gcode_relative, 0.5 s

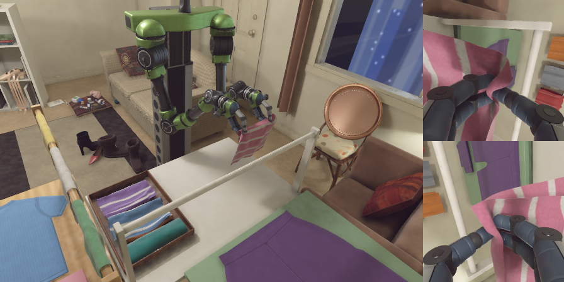R 638 -55 356, 85 0 -52, -52 5 -85, 0, tips 0 -6 143, 12 8 145, -12 10 145. L 638 103 358, 85 0 -52, 52 -1 85, 0, tips 0 6 142, 12 -6 145, -12 -6 145. Base. Camera 1304 -770 1004, -63 50 -59, 60 80 5

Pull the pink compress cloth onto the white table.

T1 G91 G1 X14.9 Y-0.1 Z-26.3 A0.1 B1.1 C0.0 S0.0
T2 G91 G1 X14.6 Y0.9 Z-26.7 A0.0 B0.9 C0.5 S0.0
